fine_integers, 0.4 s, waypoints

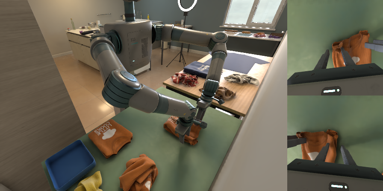R 584 -104 37, 0 21 -98, 0 -98 -21, 50. L 584 73 35, 0 -21 -98, 0 -98 21, 50. Base. Camera 774 -616 699, -59 57 -57, 72 70 -4
58429,-10442,3672,-29293,-61,57,5038,58391,7293,3493,29346,-56,-17,5027,0,0,0

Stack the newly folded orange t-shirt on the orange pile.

58349,-10352,2412,-29290,-48,43,5038,58406,7261,2353,29347,-65,26,5026,6,-5,0
